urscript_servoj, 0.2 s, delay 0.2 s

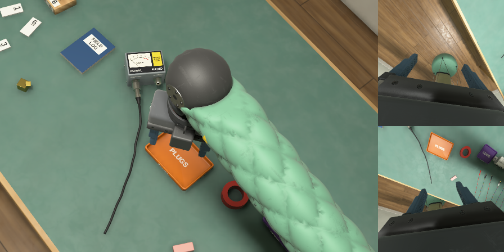R joints 116 59 -98 111 -73 97 -128, 694 -320 303, 1 1 -100, 1 -100 -1, 72. L joints 110 55 -90 123 -71 98 -111, 607 220 291, 0 0 -100, 1 -100 0, 110. Torso joints 554. Camera 286 -304 1184, 45 -3 -89, 21 -97 13
servoj([2.0160, 1.0329, -1.7085, 1.9318, -1.2756, 1.7014, -2.2422]) # right
rq_move(88) # right
servoj([1.9266, 0.9655, -1.5632, 2.1412, -1.2406, 1.7110, -1.9351]) # left
rq_move(0) # left
set_torso([0.554])

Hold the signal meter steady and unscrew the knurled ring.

servoj([1.9549, 1.0414, -1.6980, 1.9125, -1.3215, 1.5760, -2.2962]) # right
rq_move(184) # right
servoj([1.8908, 0.8173, -1.5867, 2.0144, -1.2719, 1.6717, -1.8671]) # left
